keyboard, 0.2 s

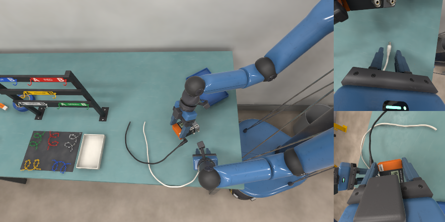R -27 869 336, -32 86 -40, -50 21 84, 69. L 76 956 254, -1 79 62, 100 0 2, 34. Camera 1006, -8 90 44, 100 9 0

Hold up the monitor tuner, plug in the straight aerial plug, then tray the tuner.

R> x10 L> f13 w9
